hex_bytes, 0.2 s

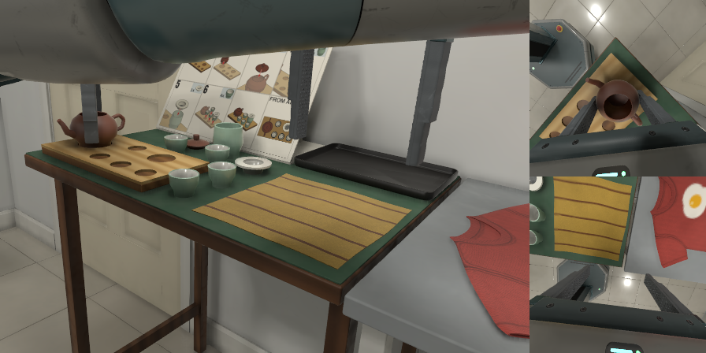R 102 111 466, 0 100 0, 81 0 -59, 128. L -336 226 880, 0 100 0, -26 0 97, 90. Base. Camera 271, 2 32 95, 100 -6 0

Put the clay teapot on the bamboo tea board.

8008008008008008000008027FD8047F57EB8012CC800800800
